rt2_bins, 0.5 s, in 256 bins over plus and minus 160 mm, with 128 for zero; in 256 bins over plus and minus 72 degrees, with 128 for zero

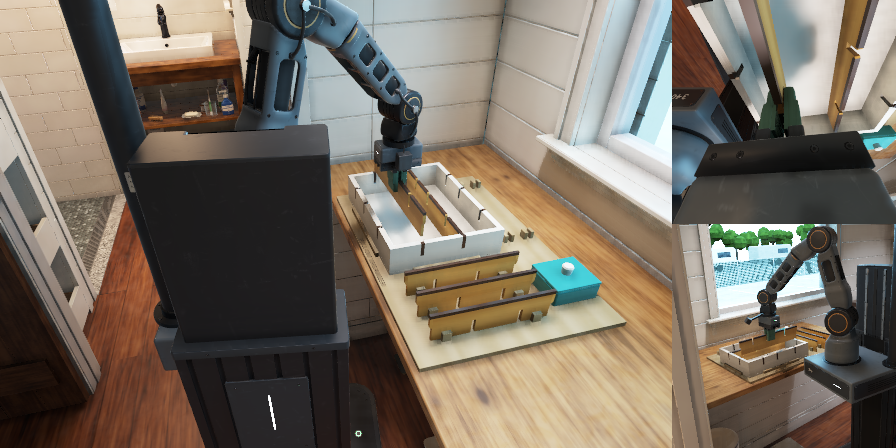R 249 -274 135, 0 0 -100, 18 -98 0, 6. Base. Camera -661 -101 645, 83 -3 -56, -5 -100 -3

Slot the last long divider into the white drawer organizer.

0 129 129 113 127 131 128 255 128 128 128
